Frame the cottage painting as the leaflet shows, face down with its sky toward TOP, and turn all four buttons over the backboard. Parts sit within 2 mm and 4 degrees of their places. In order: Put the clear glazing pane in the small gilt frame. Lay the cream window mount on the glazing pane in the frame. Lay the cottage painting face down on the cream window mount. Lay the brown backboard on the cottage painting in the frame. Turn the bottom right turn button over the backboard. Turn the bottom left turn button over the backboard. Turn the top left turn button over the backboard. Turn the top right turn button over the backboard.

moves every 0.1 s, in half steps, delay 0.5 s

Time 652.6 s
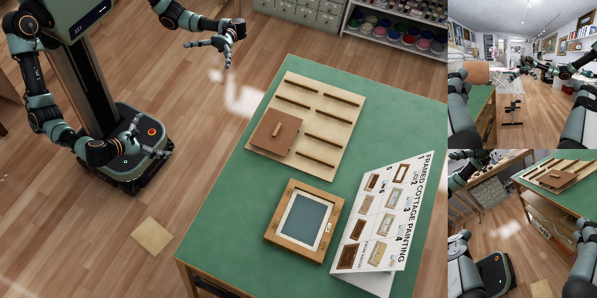C557 R431795459566544561557525421126t500409635i512590636m488590636e331787473 L475768530448481417415499553126t500591635i512410636m488410636e435789615

R497498502 L497498502
R497502502 L497502502
R498510501e504512499 L498510501e503510498
R499518503e504522499 L499518503e503520498
R499524503e504528499 L499524503e503526498
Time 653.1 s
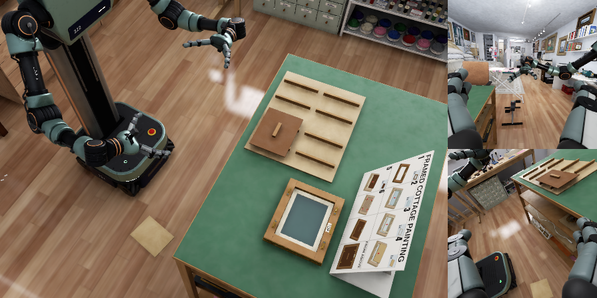C557 R430795459566544561557525421126t500409635i512590636m488590636e331787473 L475768530448481417415499553126t500591635i512410636m488410636e435789615

R498528501e504530499 L498528501e502528499
R498536501e504536499 L498536501e501536497
R498540501e506542501 L498542501e501540497
R498548501e504544502 L499548503e501542497
R499550503e504544502 L499550503e501540497
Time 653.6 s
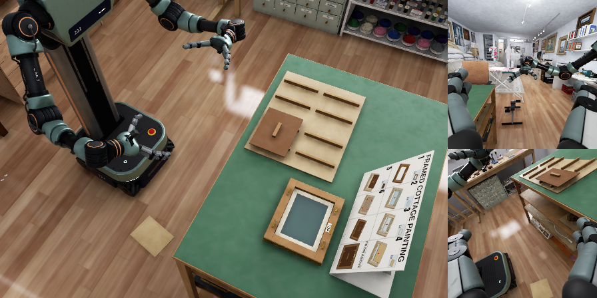C557 R430797459566544561557525421126t500409635i512590636m488590636e331789473 L475770530448481417415499553126t500591635i512410636m488410636e434792615

R499542503e504542502 L497542502e501540497
R498540501e504542499 L497540502e501540497
R498538501e504540499 L498538501e503540498
R498540501e503542501 L498540501e503540498
R498538501e503540501 L498538501e503538498
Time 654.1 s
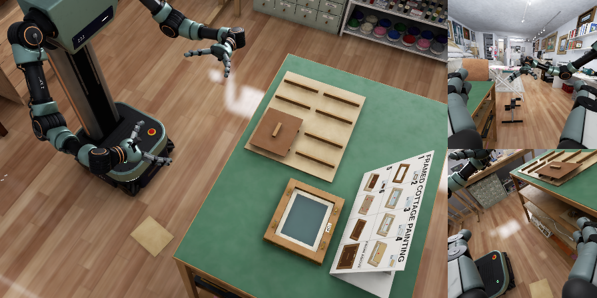C557 R430808459566544561557525421126t500409635i512590636m488590636e331800473 L475781530448481417415499553126t500591635i512410636m488410636e434802615

R498538501e503540501 L499538503e502540499
R498538501e503540501 L499538503e502538499
R499538503e504542499 L498538501e502540499
R499540503e503542501 L498542501e501540497
R498540501e503542501 L498540501e502540499
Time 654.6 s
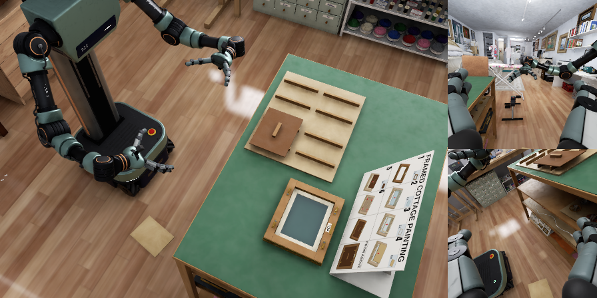C557 R430820459566544561557525421126t500409635i512590636m488590636e331811473 L475793530448481417415499553126t500591635i512410636m488410636e434813615

R498540501e503542501 L498538501e502540499
R498540501e503542501 L498540501e502540499
R498538501e503540501 L499540503e502540499
R498538501e503540501 L499538503e502540499
R498540501e503542501 L498540501e502540499
